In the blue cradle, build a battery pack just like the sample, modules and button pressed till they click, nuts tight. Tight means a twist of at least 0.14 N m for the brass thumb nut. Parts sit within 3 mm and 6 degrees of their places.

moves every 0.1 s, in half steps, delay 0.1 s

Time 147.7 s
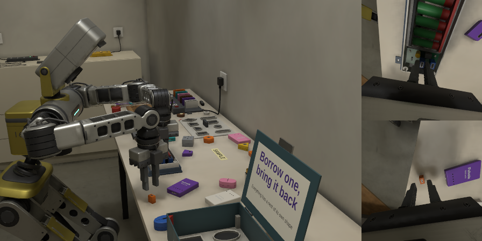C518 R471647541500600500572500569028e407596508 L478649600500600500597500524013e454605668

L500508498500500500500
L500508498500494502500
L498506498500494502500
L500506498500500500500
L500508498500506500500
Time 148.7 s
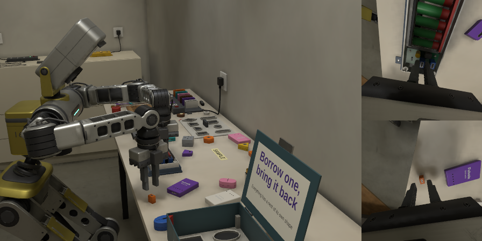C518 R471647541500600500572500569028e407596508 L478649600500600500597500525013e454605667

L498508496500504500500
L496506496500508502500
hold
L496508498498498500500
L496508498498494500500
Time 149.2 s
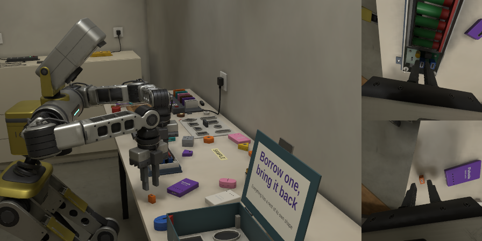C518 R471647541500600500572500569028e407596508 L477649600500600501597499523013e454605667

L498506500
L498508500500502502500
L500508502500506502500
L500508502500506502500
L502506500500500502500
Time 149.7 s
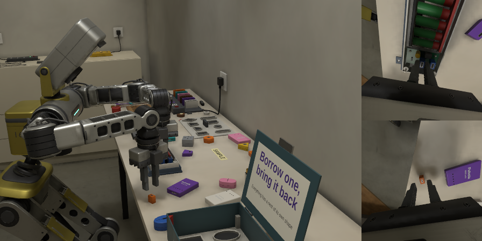C518 R471647541500600500572500569028e407596508 L477649600501600500597500523013e454605668

L502508502502494502500
L504508502502494500500
L504508500500498500500
L504508498500504500500
L502506498500506500500
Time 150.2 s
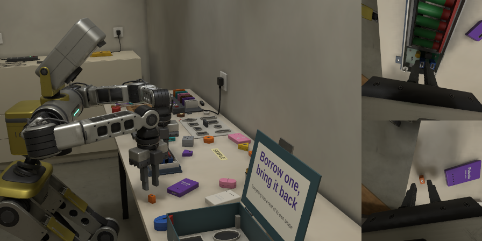C518 R471647541500600500572500569028e407596508 L478649600499600500597501524013e454605668

L502508498500502498500
L502508496500496498500
L500506496500492500500
L498506496498498500500
L498508496498506500500
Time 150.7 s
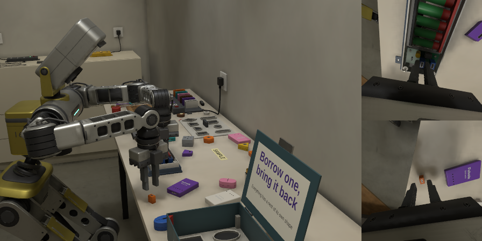C518 R471647541500600500572500569028e407596508 L478649600500600501597500526013e453605667

L496506496498508500500
hold
L496508498498496502500
L496508498498492502500
L496506500
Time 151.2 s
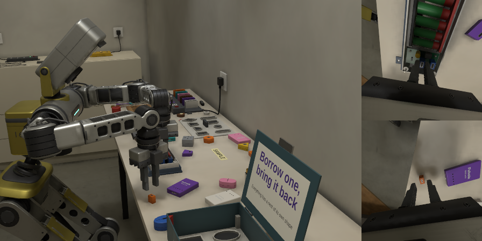C518 R471647541500600500572500569028e407596508 L477649600501600500597499525013e454605668

L496508500500504502500
L496508502500508502500
L498508502
L500508504502498502500
L500506502502492502500
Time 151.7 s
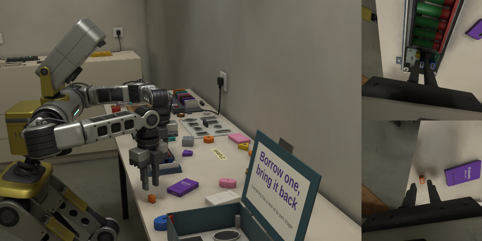C518 R471647541500600500572500569028e407596508 L477649600500600499597500522013e454606668

L502508502
L504508504502502500500
L506508502502506500500
L506508500502506500500
L504508500500500500500
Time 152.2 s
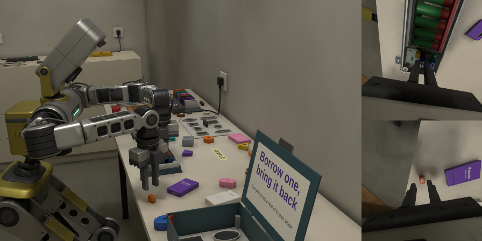C518 R471647541500600500572500569028e407596508 L478649601499600500597500523013e454606668

L506506500500494498500
L506508498500492498500
L506508496500498498500
L504508496500506498500
L504506494498508498500
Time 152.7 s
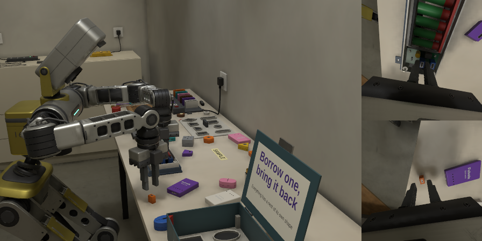C518 R471647541500600500572500569028e407596508 L478649600499600501597500524013e454606667

L504506492498502498500
L504508494498494498500
L500508494498492498500
hold
L498506494498504500500
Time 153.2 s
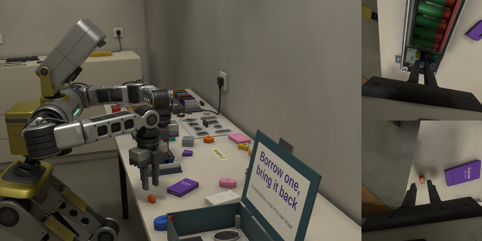C518 R471647541500600500572500569028e407596508 L478649600500600501597500526013e453606666

L496506494498508500500
L494506494
L494508496498498502500
L494508496498494502500
L494506498
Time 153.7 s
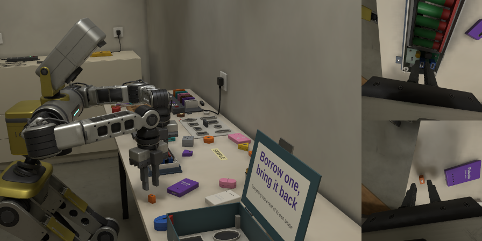C518 R471647541500600500572500569028e407596508 L477649600501600501597499524013e454606667

L494508500498502502500
L494508502498506502500
L494506504500506502500
L496508504502500502500
L498508506502494504500
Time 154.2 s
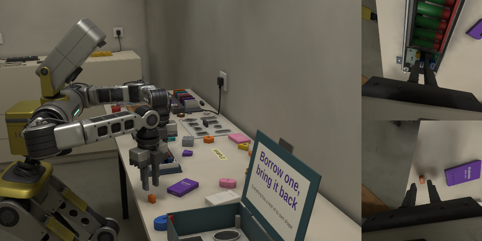C518 R471647541500600500572500569028e407596508 L477649600501600499597499523013e454606668

L498508508502494504500
L498508508502500502500
L500508508502506502500
L504508506502506502500
L504508508504500502500
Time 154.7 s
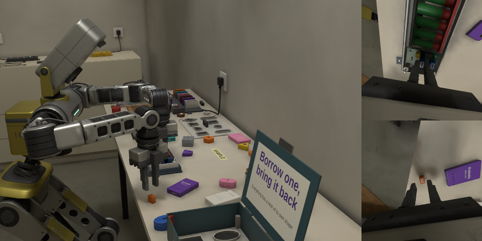C518 R471647541500600500572500569028e407596508 L477649601500600498597500523013e454606669

L506508508504494500500
L508508508504492500500
hold
L508508506
hold
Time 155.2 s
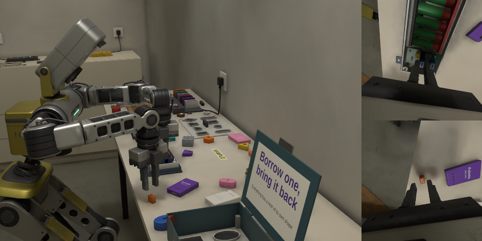C518 R471647541500600500572500569028e407596508 L477649601499600499597501525013e454606669

hold
hold
L504508504502502498500
L502508502502504498500
L502512502
L502516502
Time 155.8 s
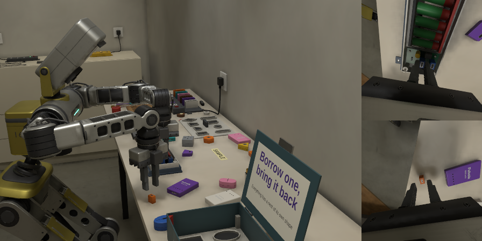C518 R471647541500600500572500569028e407596508 L478649601500600499597501524013e454606668

L502520502
L502524502
L502524502
L504524502
hold
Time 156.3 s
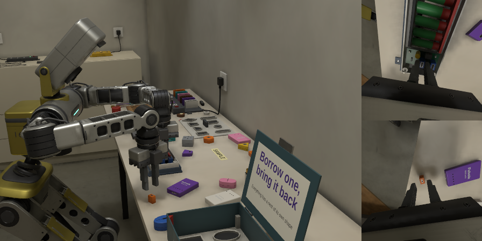C518 R471647541500600500572500569028e407596508 L477650601500600499597500524013e454607668

hold
hold
L502522504
L502516504
L502510504
L502506502
L502504502
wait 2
L500500500500500500500
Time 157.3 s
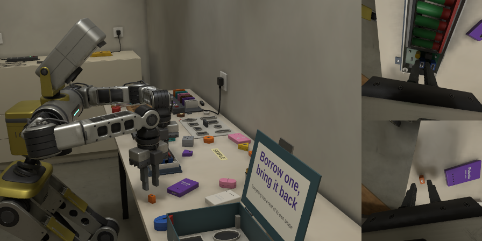C518 R471647541500600500572500569028e407596508 L477650601500600499597500524013e454607668

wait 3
L500500500500500500510
L500500500500500500505
hold
hold
R500506500 L502496502
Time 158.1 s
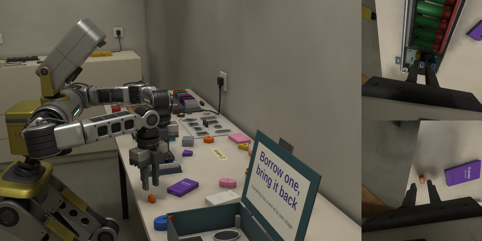C518 R471647541500600500572500569028e407596508 L477650601500600499597500524018e454607668

R502518498 L502482502502500500500
R502528498500498500500 L499470518502494500500
R502532498 L490470556502478500500
R502530500 L486480595500464500500e516496597
R500520500 L480492615500456500500e507484626
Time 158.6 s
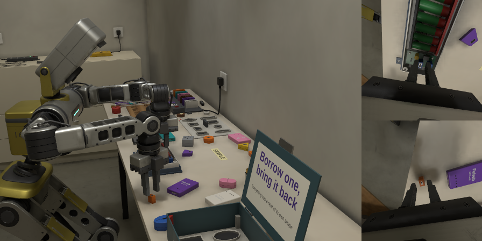C518 R471652540500600500571500570028e407598507 L477645606500600500595500531018e455605673

R500510500 L477498623500452502500e497484628
L475498627500452502500e485496631
L477500629500452502508e475504625
L477500629500450502500e465508619
L477500627500450502500e452506618
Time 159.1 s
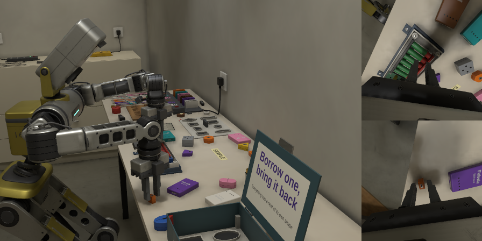C518 R471655540500600500571500570028e407599507 L471643639501600499574500568019e453603708

L475500627500450502500
L477500627502450502500
L477500627502452502500
L477500627500452502500
L477498627500452500500
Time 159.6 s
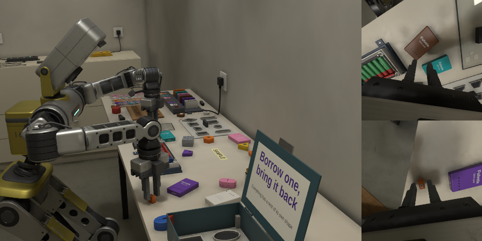C518 R472655540500600500571500570028e407598507 L465643673500600499535500594026e436605738

L477498627502452500500
L477500625502452502500
L478504613500456502500
L485518585500466500500
L492526550502480500500
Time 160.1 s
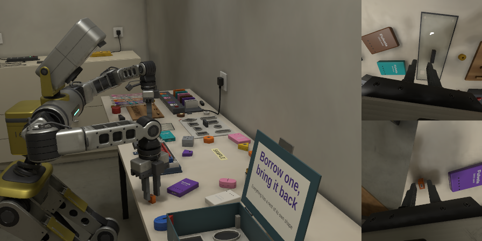C518 R471655540500600500571500570028e407598507 L459643707500600499492501600026e410609756

L497522522
L498512506
L500506500500500500500
hold
hold
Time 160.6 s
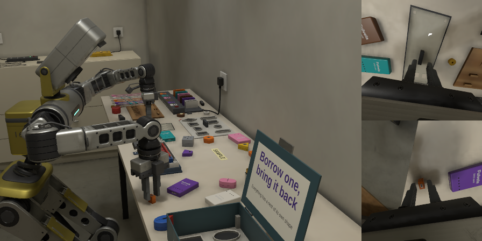C518 R471655540500600500571500570028e407598507 L457648714500600500483500598026e403611758

R500500500500500500472
hold
hold
hold
hold
R500488500
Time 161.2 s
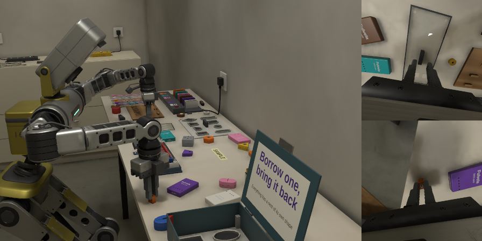C518 R472655540500600500571500570013e407598507 L457648714500600500483500598026e404611758

R500472500
R500444508500502500500
R499420522500506502500
R498428556500514502500
R498456592500522500500e535454531
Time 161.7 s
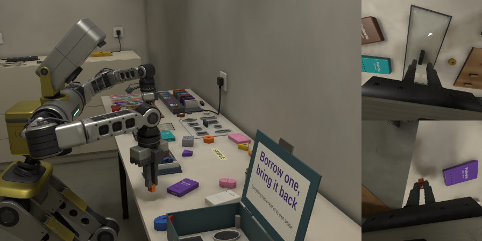C518 R471644543500600500573500568013e408595509 L457648714500600500483500598026e404611758

R498482614500528500500e546452540
R499494622500532500500e552456548
R499502622502532500500e556460556
R499502622502532500500e554460562
R499500620502532500500e555462570
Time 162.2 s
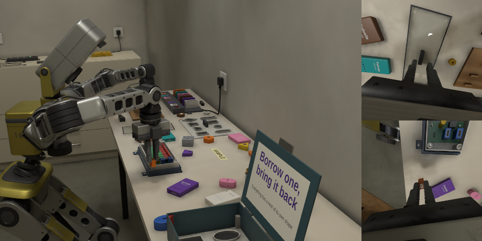C518 R471638572500600499588501548013e421583520 L457648714500600500483500598026e404611758

R499502618502530500500e553466576
R497518590502522500500
R498536552502514500500
R501534520
R500520506
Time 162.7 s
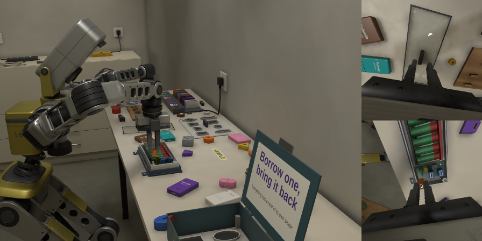C518 R470642598500600500597501526013e433576537 L457648714500600500483500598026e404611758

hold
hold
hold
R502504500
R504510500500498500500
R502518500
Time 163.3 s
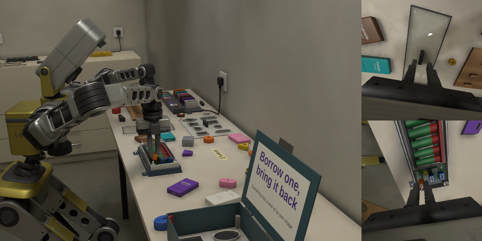C518 R471645599500600500597500526013e435578537 L457648714500600500483500598026e404611758

R500524500500498500500
R500524500
R500522498
R500520500
R500524500
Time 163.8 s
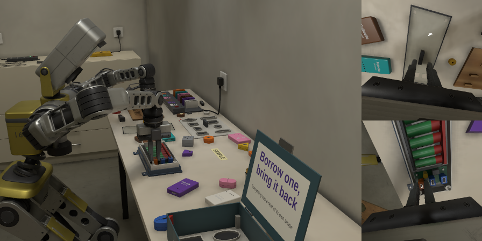C518 R471650598500600500596500527013e436580537 L457648714500600500483500598026e404611758

R500526500500500500500
R500524500
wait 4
R500516500
R500510500
R500506500
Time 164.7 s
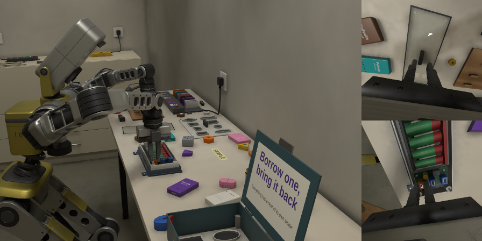C518 R471651598500600500596500527013e436580537 L457648714500600500483500598026e404611758

R500502500
hold
hold
R500502500500500500510
R500502500500500500505
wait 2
